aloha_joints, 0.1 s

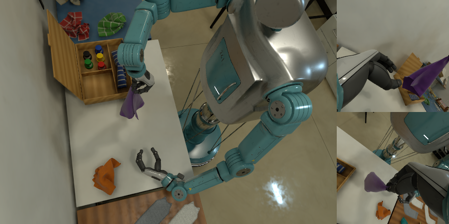R joints 81 9 -75 77 90 -99 -103, 454 -16 428, 43 0 -90, -89 18 -42, 0, tips 12 41 124, 22 47 125, 3 49 126. L joints 14 21 -9 46 -50 65 145, 444 197 220, 0 -100 -4, -100 0 0, 34, tips 15 -22 124, 21 -71 125, 4 -71 125. Torso joints 507. Base. Camera 531 404 1275, -20 -33 -92, -96 23 12
[0.244, 0.365, -0.164, 0.809, -0.872, 1.140, 2.533, 0.35, 0.015, -0.022, 0.124, 0.021, -0.071, 0.125, 0.004, -0.071, 0.125, 1.419, 0.153, -1.305, 1.341, 1.574, -1.735, -1.804, 0.00, 0.012, 0.041, 0.124, 0.022, 0.047, 0.125, 0.003, 0.049, 0.126, 0.507, 0.000, 0.000, 0.000]

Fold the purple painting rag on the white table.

[0.244, 0.365, -0.164, 0.809, -0.872, 1.139, 2.533, 0.35, 0.015, -0.022, 0.124, 0.021, -0.071, 0.126, 0.004, -0.072, 0.126, 1.419, 0.153, -1.305, 1.341, 1.574, -1.735, -1.804, 0.00, 0.017, 0.063, 0.116, 0.019, 0.035, 0.119, 0.005, 0.042, 0.122, 0.507, 0.000, 0.000, 0.000]
